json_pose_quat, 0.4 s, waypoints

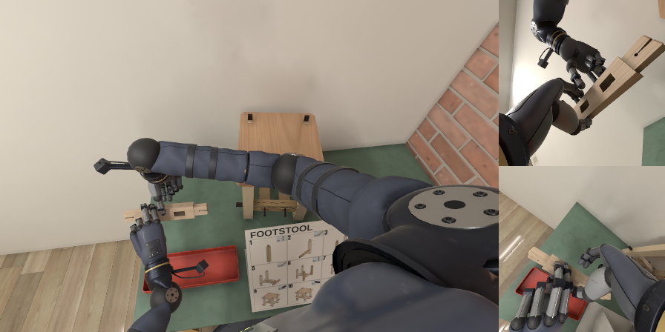R 517 -7 243, -37 21 -90, 83 -36 -43, 48, tips 15 16 124, 23 78 125, 7 78 125, -10 40 66, -21 39 59. L 518 43 222, 93 1 -36, -36 21 -91, 36, tips 14 -21 124, 23 -72 125, 6 -72 125, -10 -43 56, -22 -42 51. Base. Head -32 52. Camera 114 -40 834, 52 -32 -79, -53 -85 0
{"right": {"position": [0.517, -0.007, 0.243], "rotation": [0.196, -0.818, -0.532, 0.100], "gripper": 0.048, "thumb": [0.015, 0.016, 0.124], "index": [0.023, 0.078, 0.125], "middle": [0.007, 0.078, 0.125], "ring": [-0.010, 0.040, 0.066], "little": [-0.021, 0.039, 0.059]}, "left": {"position": [0.518, 0.043, 0.222], "rotation": [0.442, -0.520, 0.641, -0.350], "gripper": 0.036, "thumb": [0.014, -0.021, 0.124], "index": [0.023, -0.072, 0.125], "middle": [0.006, -0.072, 0.125], "ring": [-0.010, -0.043, 0.056], "little": [-0.022, -0.042, 0.051]}, "base": [0.000, 0.000, 0.000], "head": [-0.555, 0.907]}

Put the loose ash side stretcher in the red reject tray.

{"right": {"position": [0.510, -0.002, 0.226], "thumb": [0.015, 0.016, 0.125], "ring": [-0.010, 0.041, 0.066]}, "left": {"position": [0.517, 0.043, 0.222], "rotation": [0.441, -0.520, 0.642, -0.351], "gripper": 0.021, "thumb": [0.019, -0.056, 0.112], "index": [0.022, -0.055, 0.121], "middle": [0.005, -0.056, 0.120], "ring": [-0.011, -0.043, 0.056], "little": [-0.021, -0.041, 0.052]}}
